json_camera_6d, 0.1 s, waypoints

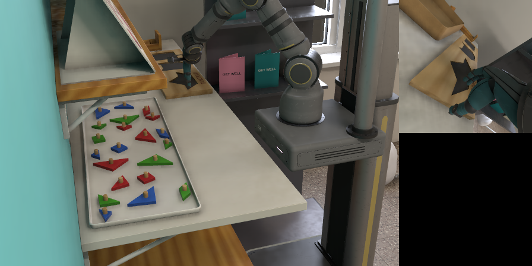R -41 -197 1928, 2 85 52, -10 -52 85, 62, tips 13 2 104, 20 76 105, 5 76 105. Base. Camera 736, -3 -90 -44
{"arm": {"position": [-0.041, -0.197, 1.928], "rotation": [-0.995, 0.071, -0.069, -0.096, -0.521, 0.848], "gripper": 0.062, "thumb": [0.013, 0.002, 0.104], "index": [0.020, 0.076, 0.105], "middle": [0.005, 0.076, 0.105]}, "base": [0.000, 0.000, 0.000]}

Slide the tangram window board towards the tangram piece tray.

{"arm": {"position": [-0.041, -0.189, 1.942], "rotation": [-0.997, 0.056, -0.047, -0.070, -0.532, 0.844], "gripper": 0.062, "thumb": [0.013, 0.002, 0.104], "index": [0.020, 0.076, 0.105], "middle": [0.005, 0.076, 0.105]}, "base": [0.000, 0.000, 0.001]}
